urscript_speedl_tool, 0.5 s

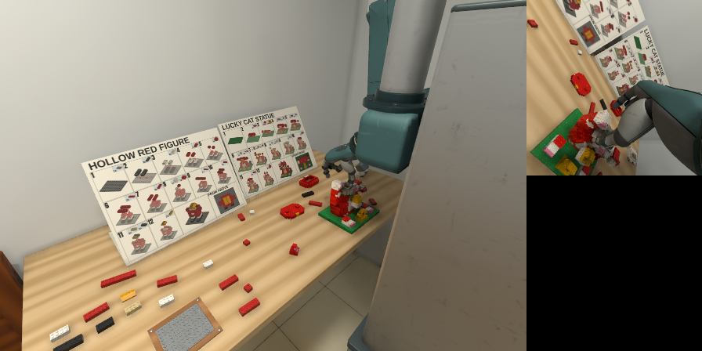R 221 375 672, 19 96 22, -70 -3 71, 40, tips 15 9 125, 15 85 126, 7 44 74. Base. Camera 533, -1 47 88, 100 3 0

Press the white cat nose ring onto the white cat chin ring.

speedl(in_tool([-0.220, 0.062, 0.076, 0.10, -0.13, 0.26]), a=5)
rq_move(107)
set_thumb([0.000, 0.000, 0.000])
set_index([0.000, 0.000, 0.000])
set_middle([0.000, 0.000, 0.000])
set_base([0.000, 0.000, 0.000])
